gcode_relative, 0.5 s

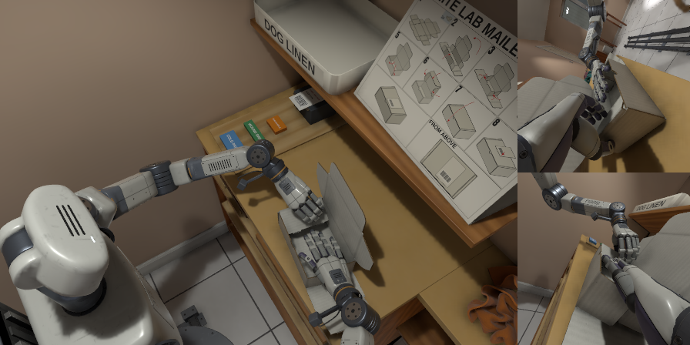R 511 -108 807, 4 47 -88, 37 81 45, 31, tips 58 102 74, 27 143 97, 4 153 102, -17 142 101, -40 123 85. L 596 29 865, 40 -32 -86, 27 93 -23, 45, tips 13 -17 124, 21 -76 125, 4 -78 125, -12 -76 122, -28 -77 109. Base. Camera 189 -404 1894, 30 50 -81, 79 -60 -8

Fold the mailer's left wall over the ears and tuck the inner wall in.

T1 G91 G1 X0.0 Y0.0 Z0.0 A0.0 B0.0 C0.0 S29.4
T1 M100 (thumb) 0.3 0.6 -0.8
T2 G91 G1 X2.8 Y7.8 Z-18.7 A3.5 B-1.2 C0.1 S18.4
T2 M100 (thumb) 2.1 -10.7 -1.6
T2 M100 (index) -0.6 8.3 -0.8
T2 M100 (middle) 0.1 6.5 -0.5
T2 M100 (ring) 0.0 4.8 0.0
T2 M100 (little) -0.1 4.9 0.0
